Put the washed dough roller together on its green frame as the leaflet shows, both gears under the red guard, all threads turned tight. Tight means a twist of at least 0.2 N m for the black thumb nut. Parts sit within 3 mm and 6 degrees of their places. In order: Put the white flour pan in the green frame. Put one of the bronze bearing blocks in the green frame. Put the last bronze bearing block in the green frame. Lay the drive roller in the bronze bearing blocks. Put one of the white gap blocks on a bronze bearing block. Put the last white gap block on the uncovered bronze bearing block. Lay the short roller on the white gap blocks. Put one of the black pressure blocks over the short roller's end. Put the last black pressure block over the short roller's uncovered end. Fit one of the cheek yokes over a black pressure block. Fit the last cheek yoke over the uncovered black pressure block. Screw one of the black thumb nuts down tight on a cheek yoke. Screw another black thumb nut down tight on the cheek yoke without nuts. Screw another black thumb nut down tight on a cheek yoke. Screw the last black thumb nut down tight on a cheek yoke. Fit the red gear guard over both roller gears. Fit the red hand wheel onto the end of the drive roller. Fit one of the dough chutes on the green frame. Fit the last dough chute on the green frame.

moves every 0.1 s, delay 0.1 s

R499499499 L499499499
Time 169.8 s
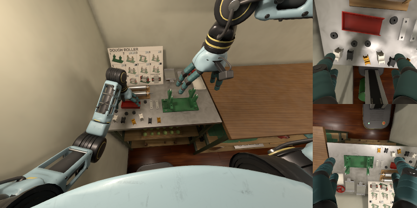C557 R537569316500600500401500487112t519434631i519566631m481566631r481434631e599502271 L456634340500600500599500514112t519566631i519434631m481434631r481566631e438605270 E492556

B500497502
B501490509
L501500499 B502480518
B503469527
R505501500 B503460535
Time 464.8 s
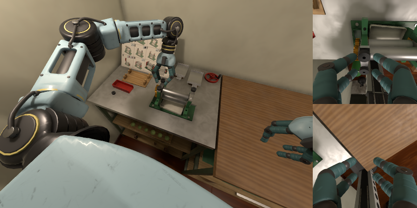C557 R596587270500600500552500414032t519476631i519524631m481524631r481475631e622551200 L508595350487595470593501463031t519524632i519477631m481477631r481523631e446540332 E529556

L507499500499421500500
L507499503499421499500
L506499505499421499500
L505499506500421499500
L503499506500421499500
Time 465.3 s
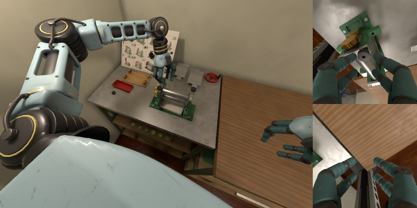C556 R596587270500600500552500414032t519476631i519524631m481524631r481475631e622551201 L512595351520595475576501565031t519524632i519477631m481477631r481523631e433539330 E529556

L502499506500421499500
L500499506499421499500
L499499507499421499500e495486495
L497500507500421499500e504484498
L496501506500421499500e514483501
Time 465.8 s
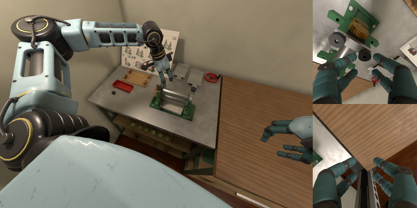C556 R596587270500600500552500414032t519476631i519524631m481524631r481475631e623551201 L513595355530595510468500595031t519524632i519477631m481477631r481523631e424537326 E529556

L494502505501421499500e521483503
L493501504501425499500e526483504
L494501503501444499500
L496500501
hold
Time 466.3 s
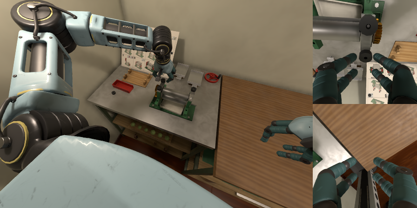C556 R596587270500600500552500414032t519476631i519524631m481524631r481475631e622551201 L511596358511595530406500533031t519524632i519477631m481477631r481523631e431530327 E529556

hold
hold
hold
L499499499500501501500t500494500i500505500m500505500r500495500
L498499498500502501500
L499499498500505501500t500494500i500505500m500505500r500495500
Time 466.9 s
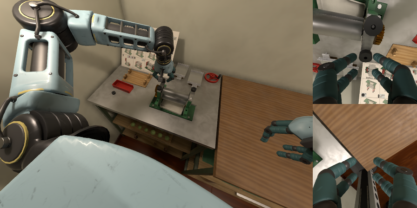C556 R596587270500600500552500414032t519476631i519524631m481524631r481475631e622551201 L510596358507594532402500521029t519523632i519477631m481478631r481522631e432529327 E529556

L499499498500509500500t500499499i500505500m500504500r500496500
L501499498500516500500t500488495i500516494m500516494r500484494
L502500497500525500500t500478490i500530485m500529485r500471485
L503500496500542500500t500474487i500535479m500532480r500469480
L504499494500559500500t500477490i500532482m500519488r500481488
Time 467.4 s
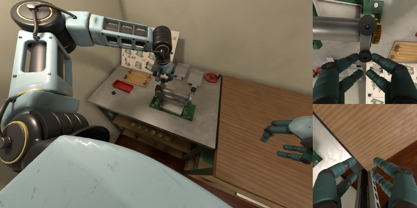C556 R596587270500600500552500414032t519476631i519524631m481524631r481475631e622551201 L511596358511595530407500536019t519518631i519482631m481494627r481506627e430530327 E529556

L504499493500571500500t500478491i500531484m500517490r500483490
L504499491500577500500t500479492i500530485m500516491r500484491e488515499
L502499490500580499500t500480492i500529486r500485492e495513501
L500499490500581499500t499481492i500527486m500514492r500486492e504511504
L498499490500581499500t499483493i500525488m500512494r500488494
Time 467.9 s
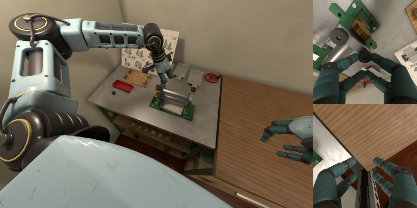C557 R596587270500600500552500414032t519476631i519524631m481524631r481475631e622551200 L513596355530595509472500596018t519517631i519483631m481495626r481505626e424536326 E529556

L496499490500580499500t500484494i500523489m500510495r500490495
L495499491500580499500t500485494i500522490m500509496r500491496
L493499492499581499500t500486495i500521491m500508496r500492496
L492499494499581499500i500520491e539504511
L491499495500581499500t500487496i500520492m500507497r500493497e539502509
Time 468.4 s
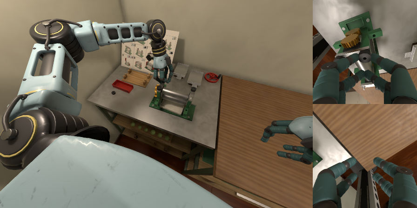C556 R596587270500600500552500414032t519476631i519524631m481524631r481475631e622551201 L512596351522595477573500569019t519517631i519482631m481494627r481506627e431540329 E529556

L490499497500580499500i500519492m500506497r500494497e539499507
L490499499500580500500
L491499501500580500500t500488496i500517493m500505498r500495498
L491499503500580500500t500489496i500516494m500503499r500497499
L492499505500580500500t500490496i500515494m500502499r500498499
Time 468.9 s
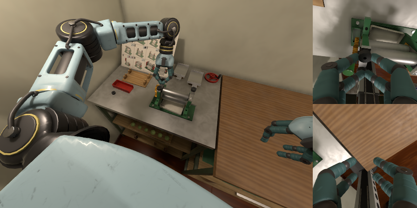C556 R596587270500600500552500414032t519476631i519524631m481524631r481475631e622551201 L508596350493595469597500477019t519517631i519482631m481494627r481506627e445540332 E529556

L494499506500580500500t500491497i500514495m500502499r500498499e514493499
L496499507500581501500m500501499r500499499
L497499508500581500500m500502499r500498499
L500499508500580500500t500490497i500516494m500503499r500497499
L501499508500580500500m500504498r500496498
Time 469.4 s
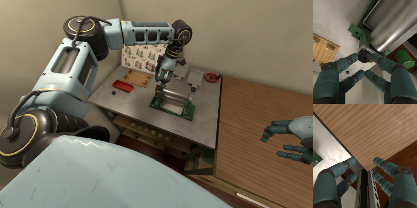C556 R596587270500600500552500414032t519476631i519524631m481524631r481475631e622551201 L505596353468595496512500401019t519517631i519482631m481493627r481507627e450538332 E529556

L503499507501580500500i500517493
L505499506501579500500i500516494e475496497
L506499504500574500500i500515494m500503499r500497499
L506499503500565501500
L504499501500545501500t499491497m500502499r500498499
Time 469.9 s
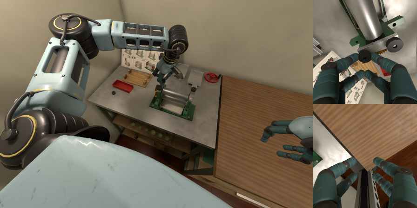C556 R596587270500600500552500414032t519476631i519524631m481524631r481475631e623551201 L507596357482595527418500443019t519517631i519482631m481494627r481506627e442537331 E529556

L502499500500525500500
Li500514494m500501499r500499499
Lt500494498i500510496m500498501r500502501
L500499499500501500500t500496499i500507498m500495502r500505502
Lt500495499i500508498m500496502r500504502
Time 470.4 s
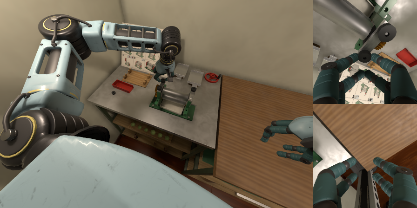C556 R596587270500600500552500414032t519476631i519524631m481524631r481475631e622551201 L508596358493595532402500479020t518518631i519482631m481493627r481507627e436537330 E529556

Li500509497m500498501r500502501
Lt500495499i500507498m500501500
L499500499500499500500t500498499i500502499r500499499
L499500499500498500500t500501500i500499500m500500499r500500499
L499500499500496500500t500503500i500497500m500497500r500503500
L499499499500494500500t500505500i500495500m500494500r500505500
